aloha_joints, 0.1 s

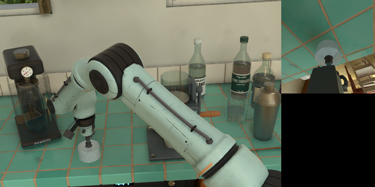R joints 35 56 -12 74 13 51 50, 714 -548 43, 1 0 -100, -98 17 0, 0. Camera 456 412 738, 6 -89 -46, -100 -4 -5
[0.609, 0.980, -0.202, 1.291, 0.225, 0.890, 0.880, 0.00]

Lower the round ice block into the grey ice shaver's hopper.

[0.607, 0.950, -0.207, 1.293, 0.220, 0.918, 0.881, 0.00]
